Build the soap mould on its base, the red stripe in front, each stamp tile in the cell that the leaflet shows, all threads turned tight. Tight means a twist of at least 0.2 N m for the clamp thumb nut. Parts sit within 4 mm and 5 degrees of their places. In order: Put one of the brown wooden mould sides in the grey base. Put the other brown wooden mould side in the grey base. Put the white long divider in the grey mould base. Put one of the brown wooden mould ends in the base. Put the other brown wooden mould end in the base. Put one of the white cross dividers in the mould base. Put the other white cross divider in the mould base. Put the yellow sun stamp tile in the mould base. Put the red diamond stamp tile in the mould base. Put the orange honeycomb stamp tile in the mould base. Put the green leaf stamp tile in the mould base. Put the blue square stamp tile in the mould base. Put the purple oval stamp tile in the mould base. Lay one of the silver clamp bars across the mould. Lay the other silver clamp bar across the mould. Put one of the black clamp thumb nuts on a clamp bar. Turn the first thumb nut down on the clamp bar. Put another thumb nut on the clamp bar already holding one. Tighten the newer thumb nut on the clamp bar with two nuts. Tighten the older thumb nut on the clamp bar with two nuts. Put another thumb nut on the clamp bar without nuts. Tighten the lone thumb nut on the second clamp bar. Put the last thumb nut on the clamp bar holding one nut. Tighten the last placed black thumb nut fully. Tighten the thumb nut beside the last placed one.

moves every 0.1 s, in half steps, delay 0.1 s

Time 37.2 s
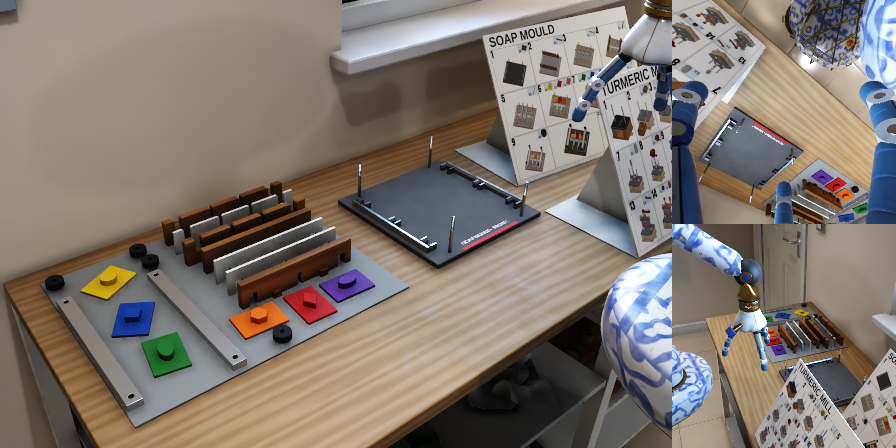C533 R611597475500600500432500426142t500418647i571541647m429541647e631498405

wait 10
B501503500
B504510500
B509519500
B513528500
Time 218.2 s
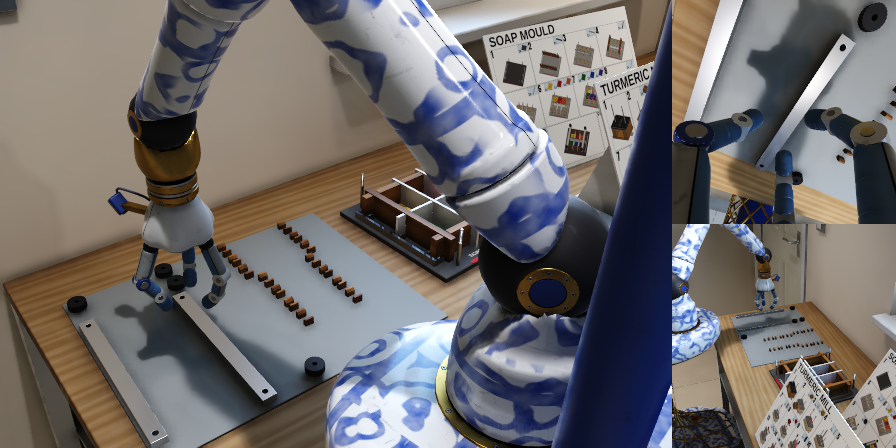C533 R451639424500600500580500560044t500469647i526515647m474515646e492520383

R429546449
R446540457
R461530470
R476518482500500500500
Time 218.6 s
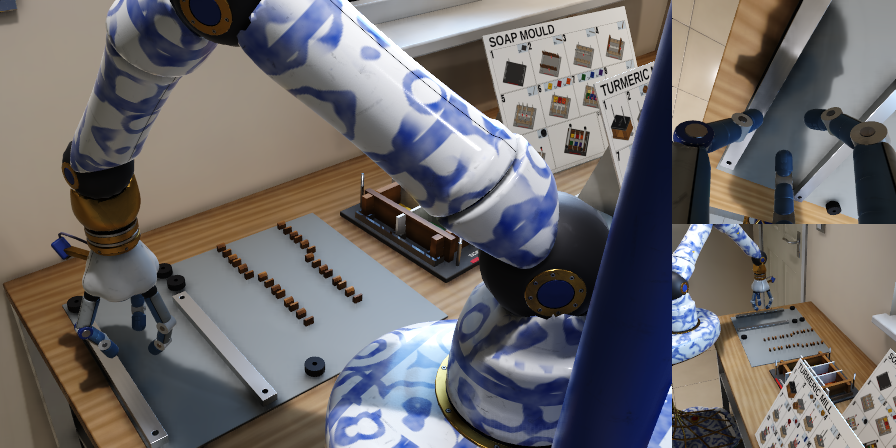C533 R436649413500600500580500559044t500469647i526515647m474515646e482529378

hold
hold
hold
hold
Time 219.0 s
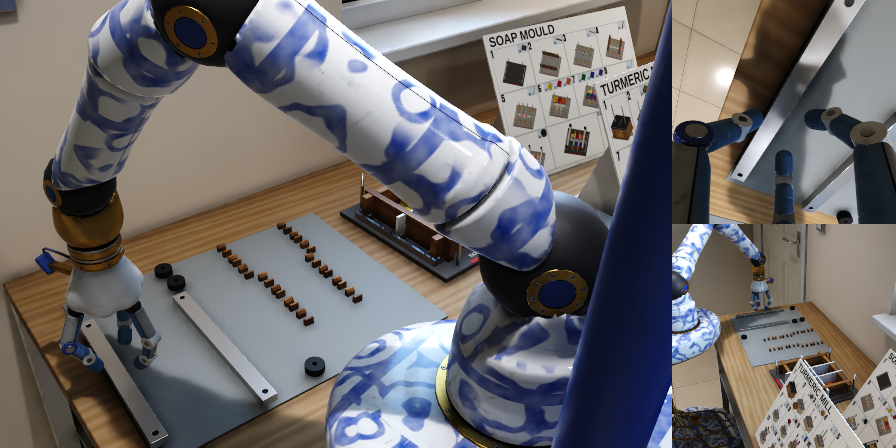C533 R433651411500600500580500559044t500469647i526515647m474515646e480531377

hold
R500510500
R498522500
R498528500
R500528500
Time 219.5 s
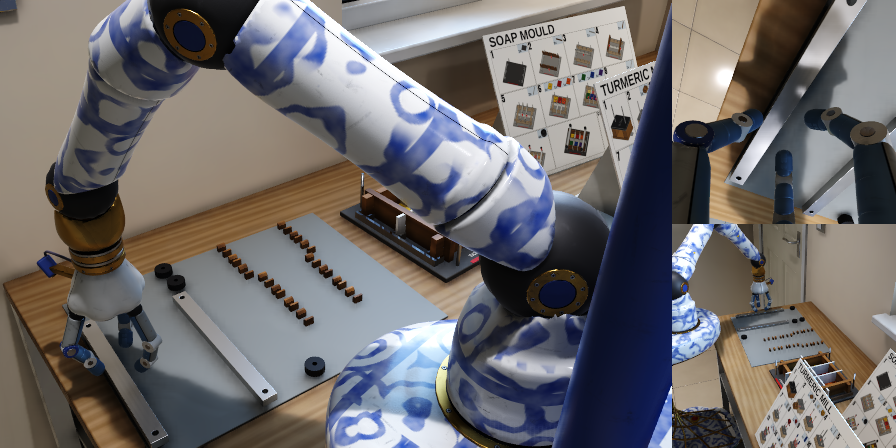C533 R433653411500600500580500559044t500469647i526515647m474515646e479533377

R500526500
R500524500
R500516498
R498508498
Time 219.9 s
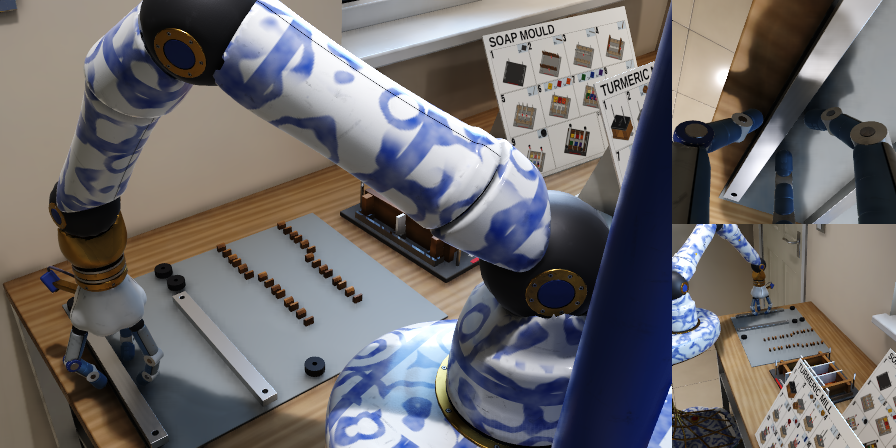C533 R432659411500600500580500559044t500469647i526515647m474515646e477536378

hold
Ri501500500
Rt500503500i498498500m502499500
Rt500509499i493495500m507496500
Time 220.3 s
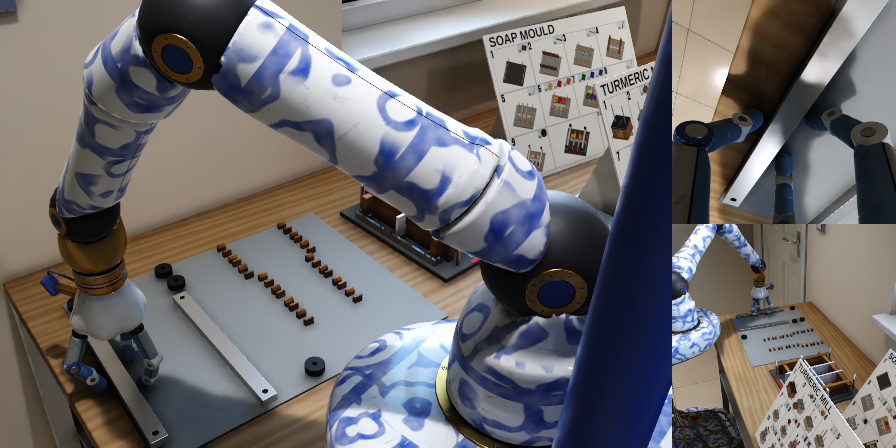C533 R432660411500600500580500559044t500469647i526516646m474515646e476537378

Rt500513499i490494500m510494500
Rt500510500i491494500m510494500
Rt500499500i501500500m504498500
Rm505496500
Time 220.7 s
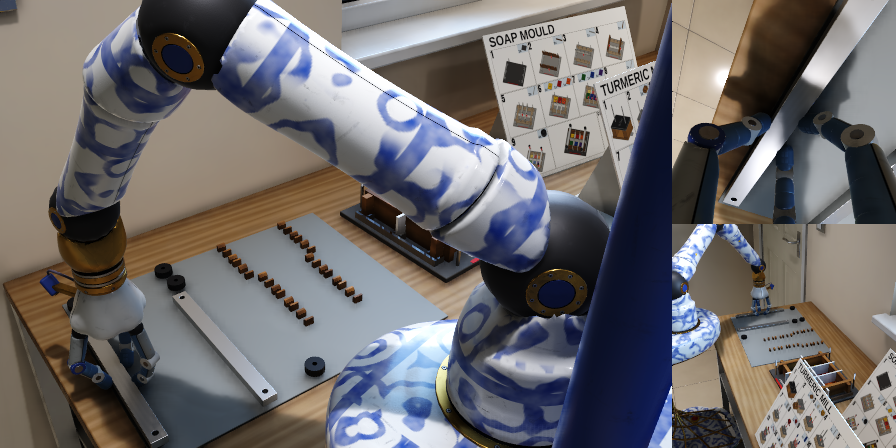C533 R432659411500600501580500559028t500478648i519512647m481512647e476537378

Rt500506498i495496498m504497498
Rt500511497i490494496m508494496
Rt500513496i487492495m510493494
Ri491492496m509492495
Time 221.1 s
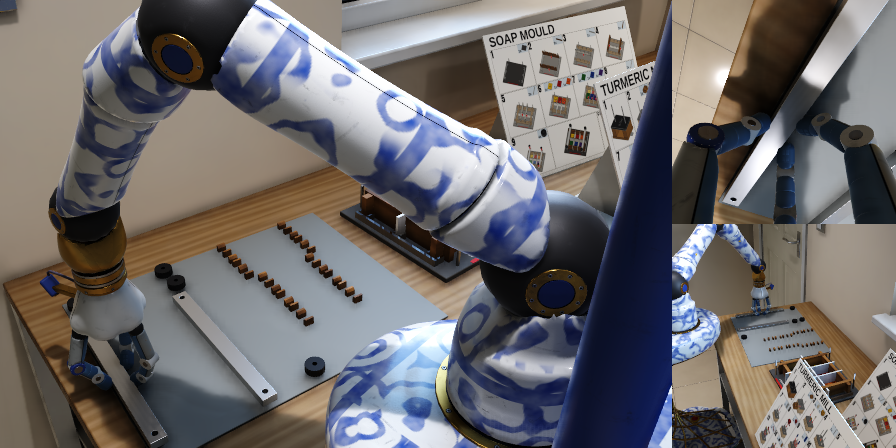C533 R432660411500600500580500559024t500478647i515511646m485511646e476537378

Ri495492497m506492496
Ri497492497m503492497
hold
R500500500
R500486500i498492498m502491498
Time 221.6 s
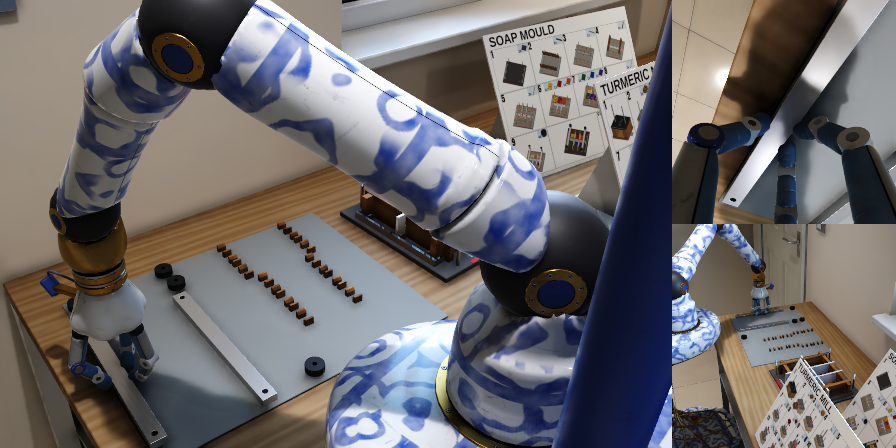C533 R432660411500600500580500559020t500478647i512511645m488511645e476537378

R502468500
R502444502i494493496m505494497
R504424504
R513418513
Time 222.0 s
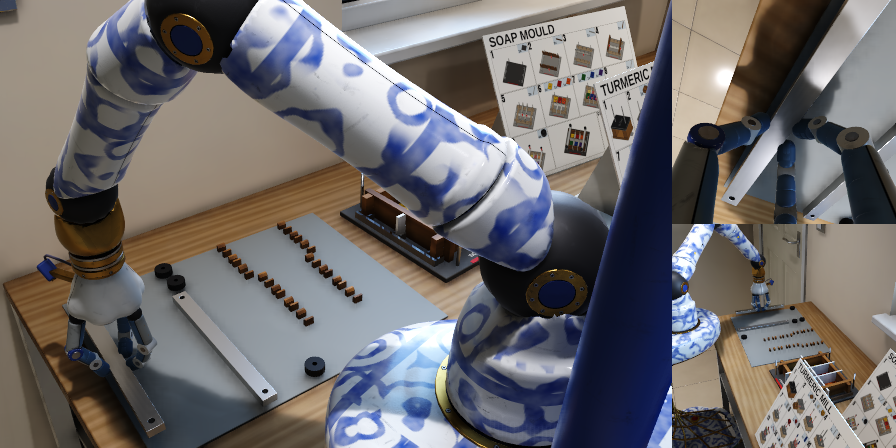C533 R432652411500600500580500559020t500477648i512510645m488510645e479533377

R529422525
R551442543
R570462559
R581482570500498500500
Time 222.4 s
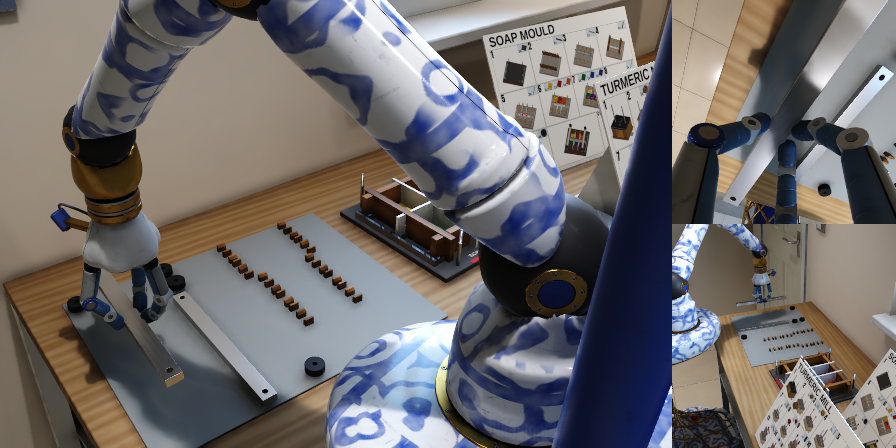C533 R440638418499600501580500559019t500477647i511510644m489510644e487523377

R586492572
R586498572
R585500570
R584500572500498498500
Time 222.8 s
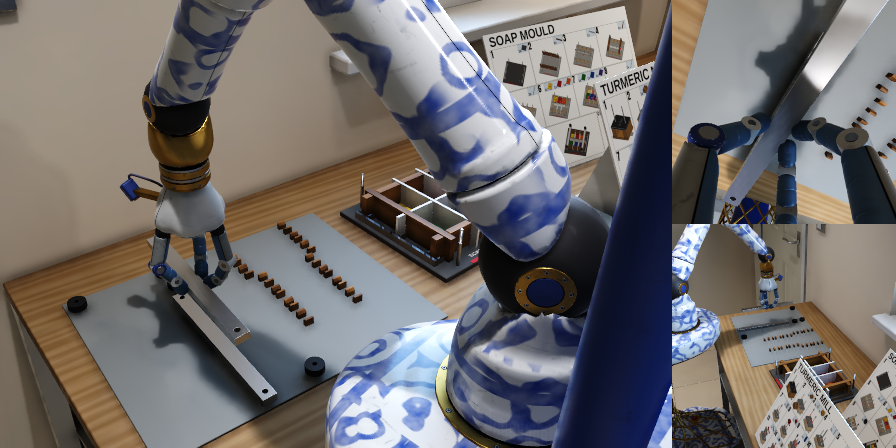C533 R458636433499600500580501560019t500477647i511510644m489510644e495518386

R586498572
R586498572
R585498570
R586498572
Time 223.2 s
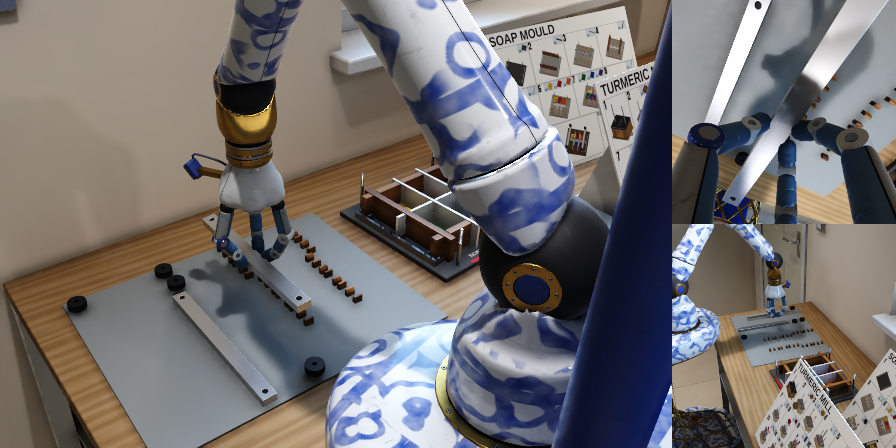C533 R476636448500600500579500561019t500477647i511510644m489510644e501516395

R586498572500498500500
R586500572
R586500572
R585498570
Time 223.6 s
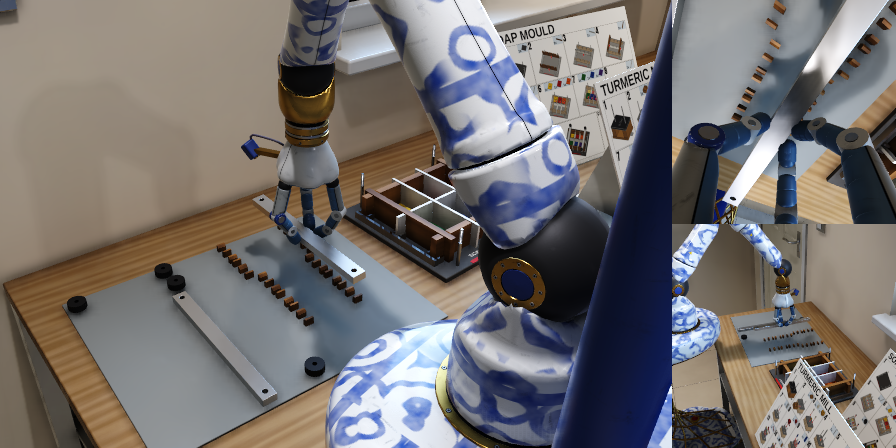C533 R494636463499600500579501562019t500477647i511510644m489510644e508517405

R583498570502498500500
R586498572
R586500572
R586498572
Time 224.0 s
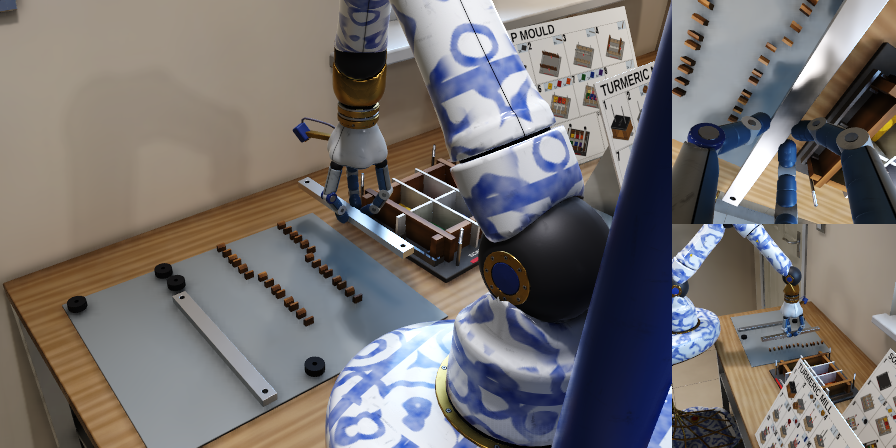C533 R510636476499600500578500562019t500477647i511510644m489510644e515520415

R585498570
R585498570502498500500
R583500570
R584500572
